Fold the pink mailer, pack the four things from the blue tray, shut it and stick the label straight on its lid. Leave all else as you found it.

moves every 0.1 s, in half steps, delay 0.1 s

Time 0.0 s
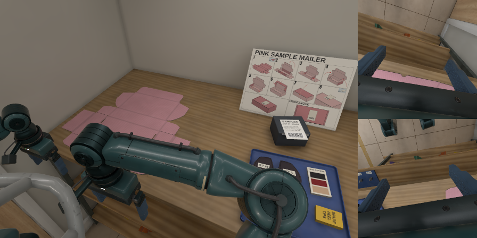C540 R459622315499600500408499539110e531578294 L385640362500600500408500539110e329607317

hold
B503502499
B509508497
B518516494
B526524491
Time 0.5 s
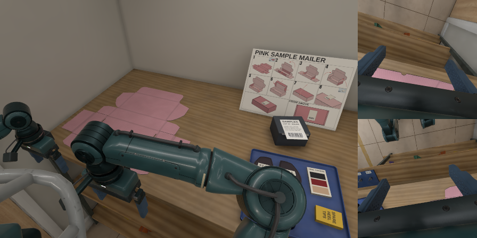C540 R459622318499600501408499539110e531578296 L385640365500600501408499539110e329607319

B532529489
B535531488
B535530488
B531527489
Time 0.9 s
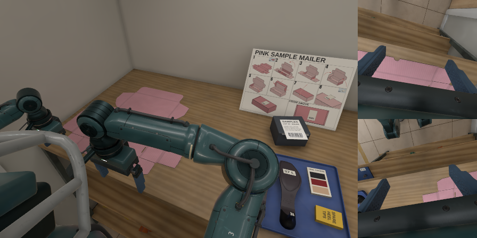C540 R455622336499600500409499542110e527578310 L383640385500600501409500542110e325607339

B525522491
B518516493
B509508497
hold
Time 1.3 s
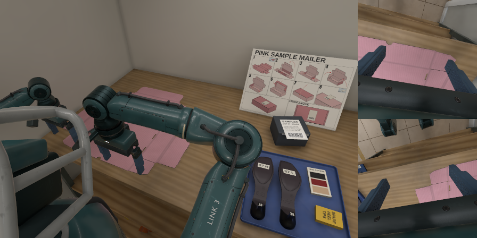C540 R453622348499600500411499545110e524578322 L382641399500600500410500544110e323607357

hold
hold
hold
hold
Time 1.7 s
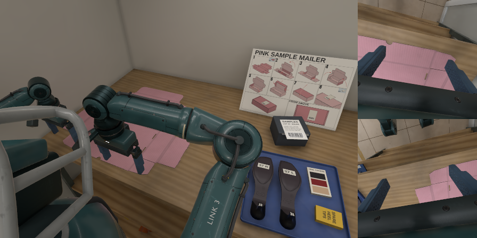C540 R453622348499600500411499545110e524578322 L382640399500600500410500544110e323607357

hold
R502504504500500500495 L495500506500500500495
R504508511500500500484 L488502513500500500484
R507514520 L479502522
R510518527500500500481 L474502528500500500484
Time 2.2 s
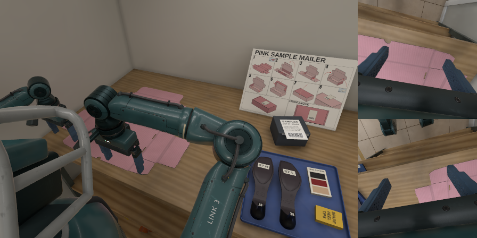C540 R454623349499600500411499545100e524579322 L381640401500600501410499544096e323607357

R513522530 L469504535e499512502
R513524532500498500482 L467504538500500500482e499512502
R513524532 L465504537e500508503
R512522534500500500483 L465502537500498500483
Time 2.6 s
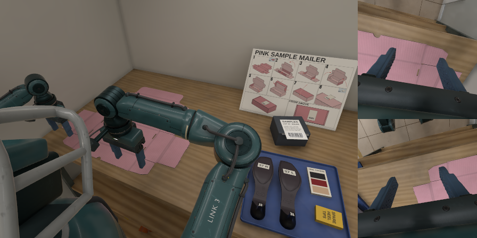C540 R456627355499600500410499544072e525583324 L374641408500600500410500544072e323609358

R513522532 L465502537
R513524532500500500483 L467502538502500501483
R513524532 L467504538
R513524532501498498482 L467504538502500501483
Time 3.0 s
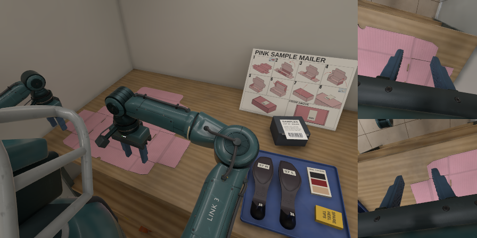C540 R459632362499600500410499544047e525586326 L367642416500600500410500544047e324609358

R513522532 L467502538
R512522534500500500483 L465502537500500500483
R512524531 L465504537
R512524531500500500487 L467504538500498500486
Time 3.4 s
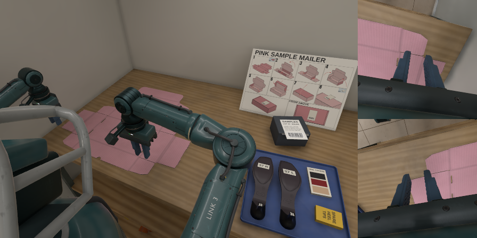C540 R462637370500600500410500544020e525590328 L359642424500600500410500544021e325608360

R512522531 L469502535
R511520528501500498492 L472502531502500501492
R509516522 L477502525
R506510515 L485502516
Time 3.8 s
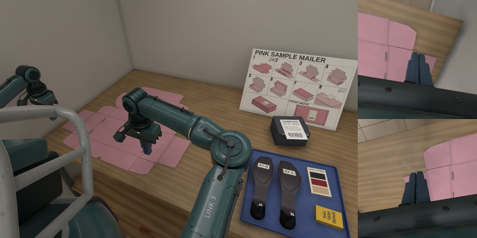C540 R465642376500600500410500544000e524593330 L353643431500600500410500543000e327606363

L492500507
R500500503
hold
L500500500
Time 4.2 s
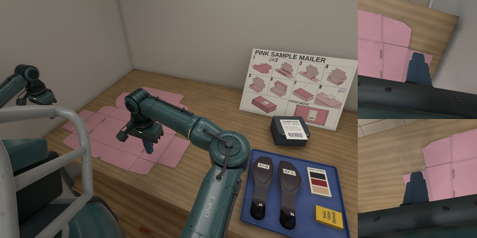C540 R466643378500600500410500544000e524594330 L351643433500600500410500543000e328605364

R500502500 L500504500
R500514500e501498498 L500516500
R500532500 L501532498
R500558500500498500500 L501558498
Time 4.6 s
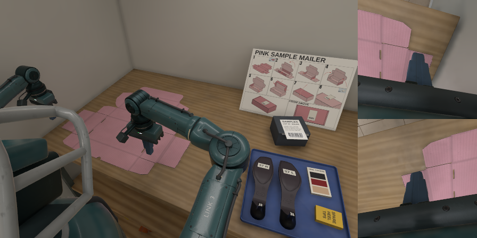C540 R466645378500600500410500544000e524594330 L351645433500600500410500543000e328606363

R499580502 L501580498
R499590502 L502590497
R499586502 L502586497500498500500
R500566500 L501566498
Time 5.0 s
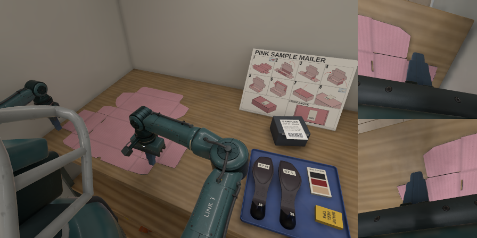C540 R466662379500600500410500543000e525602332 L351662433500600500410500543000e326610362

R500544500e500516503 L500542497
R498520499 L500520497
hold
R500500500
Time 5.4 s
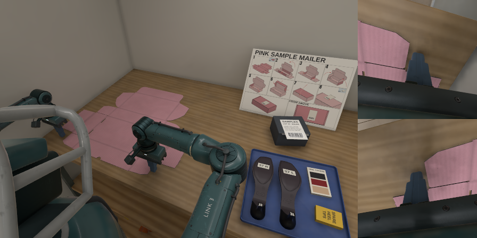C540 R465670379500600500410500543000e525607333 L351670432500600500410500543000e326612362

hold
L500500500
R500504500 L500504500
R500510500 L500510500
R500512500 L500512500
R500512500 L500512500
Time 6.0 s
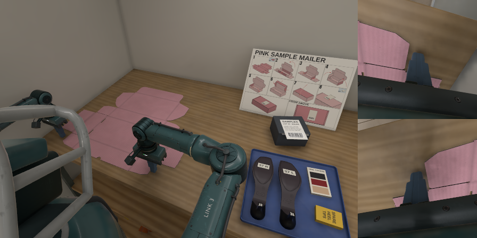C540 R465671379500600500410500543000e525607333 L351671432500600500410500543000e326612362

R500512500 L500510500
R500512500 L500510500
R500498500 L500500500
hold
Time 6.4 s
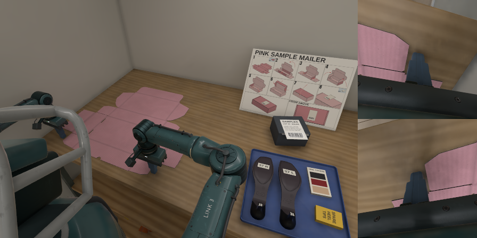C540 R465673379500600501410500543000e525608333 L351673432500600501410499543000e326612362

hold
hold
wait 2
R500502500 L500502500
R500504500 L500504500
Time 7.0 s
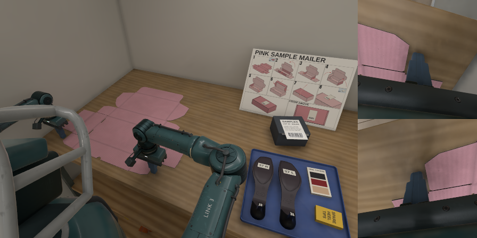C540 R465673379500600500410500543000e525608333 L351673432500600500410500543000e326612362

R500504500
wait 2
R493502502499500502500 L508504496498500499500
R486502505 L514502491
R482502507 L517502490498502499500
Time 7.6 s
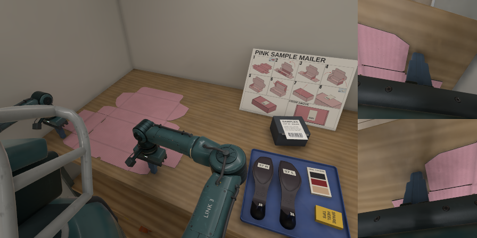C540 R465673379500600500410500543000e525608333 L351673432500600500409500542000e326612362

R485502506 L513500492
L508500496
R489502504500500503500
hold
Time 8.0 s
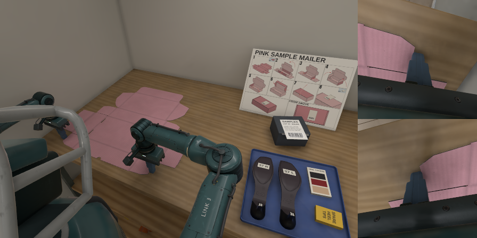C540 R464673379501600499410501543000e523609334 L353673431499600500410499543000e325613362

hold
R494502501 L512502497
R500502497 L519502492
R511502488 L532502481
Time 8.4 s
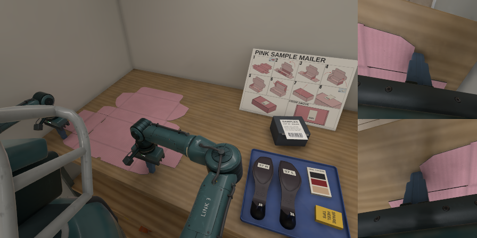C540 R464673379501600499410501543000e522609334 L353673431499600500410499543000e325613362

R524502478 L543502472
R533502469 L553502465498502496500
R538502466 L560502463
R542502464500502503500e549492467 L563502459
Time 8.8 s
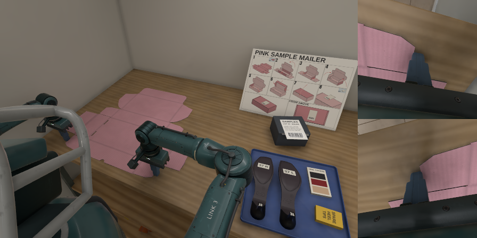C540 R469673375501600500410501543000e529608331 L359673427498600501410498543000e324613360

R542502464 L563502459496502495500
R542502464 L561502458
R541502465 L561502458
R542502464 L563502459496502495500
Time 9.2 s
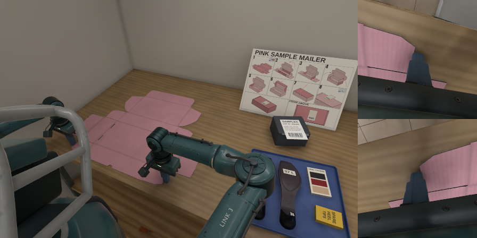C540 R479673367500600500410501544000e540607323 L369673420498600501410498543000e324614360

R542502464 L563502459496504495500
R541502465 L562502457
R541502465 L561502458
R542502464500502503500e535496453 L562502457
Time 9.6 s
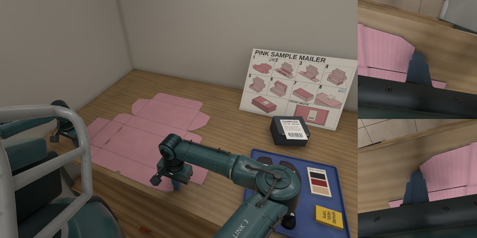C540 R488673360500600500410500544000e549607314 L378673413498600501410498544000e325613361

R541502465 L563502459
R534502468 L556502462
R529502471 L548502469
R519502482 L535502476
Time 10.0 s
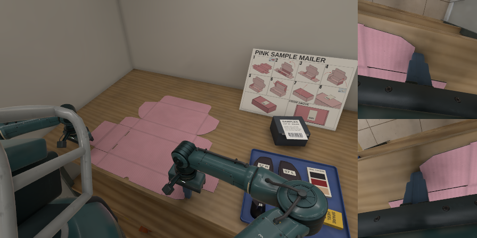C540 R499673351500600500411501545000e556607304 L390673405498600501410498544000e328611364

R509502492 L524502485
R501502498 L516502489
hold
hold
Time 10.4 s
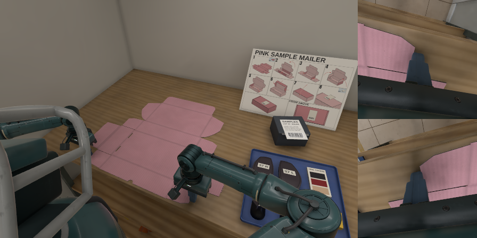C540 R502673349500600500411500545000e559607300 L393673403499600501410498544000e329611366

hold
L512492494
L513484492
L515474494498502496500
L518468493
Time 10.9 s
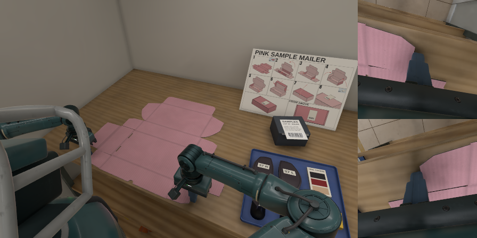C540 R503673348501600499411501545000e559607300 L393671403499600501410499544000e329611366

L520464490
L526462489
R495502504500500503500 L534462485
L540464480
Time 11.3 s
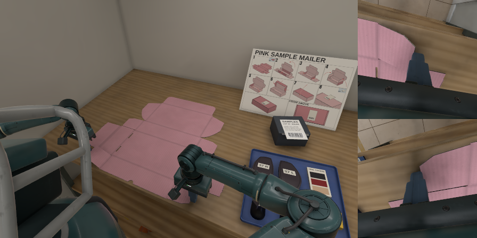C540 R503673348501600500411501545000e559607300 L395665402499600501410499544000e330609366

L548470476
L552478474
L556488472
L556492472
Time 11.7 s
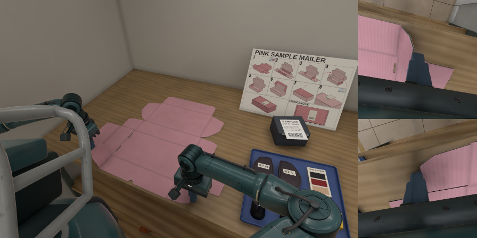C540 R503673348500600499411501545000e559607300 L405656397500600500411500545000e334604370

R496502502 L556502472e538474526
L556514472e543476527
L552528474e543484527
L544538478
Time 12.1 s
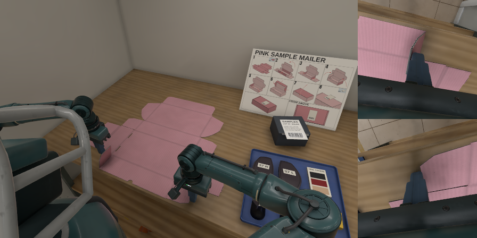C540 R502673349500600500411500545000e558607300 L417656391500600500411500545000e343599376

L531544485
L517548490
L505542496
L500534500
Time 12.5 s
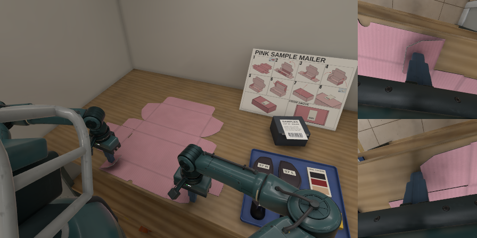C540 R502673349500600500411500545000e558607300 L424665387500600500411500545000e350600381

L499524502
L500514500
L505500496
L516494492499500502500
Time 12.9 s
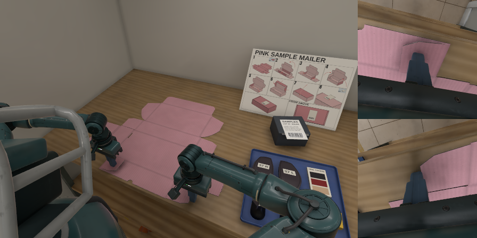C540 R502673349500600500411500545000e558607300 L424670387501600500411501545000e350602381

L533490482
L543490479
L543496479e545484516
L536504482e538486513
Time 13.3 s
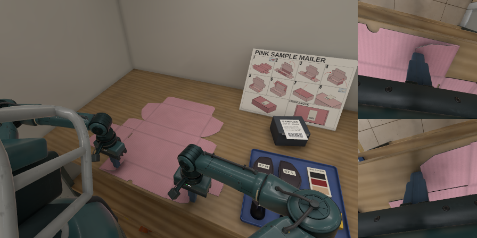C540 R502673349500600500411500545000e558607300 L430668384500600500411500545000e356600384

L521510488
L507514498
L502516501
L500516500
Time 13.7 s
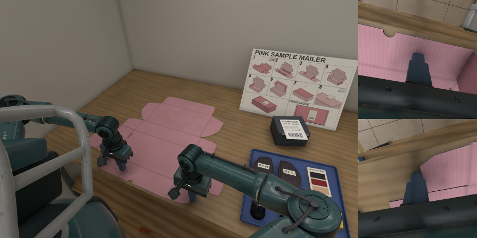C540 R502673349500600500411500545000e558607300 L435670382500600500411500545000e362598386

L500514500
R497500500 L499512502
R495492504 L499514502
R490484507
